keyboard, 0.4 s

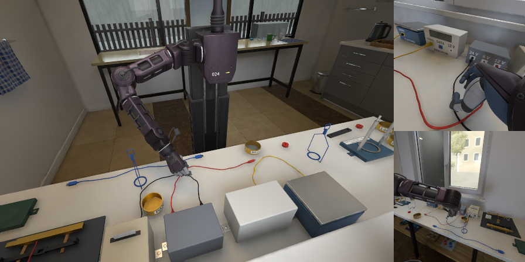R -53 558 503, 49 85 18, 34 1 -94, 13, tips 14 21 90, 14 58 91, 5 36 62, -8 34 55, -18 33 50. Base. Camera 616, -2 58 81, 100 4 0

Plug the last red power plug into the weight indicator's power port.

> d2 r1 w1 B -4 91 0.4
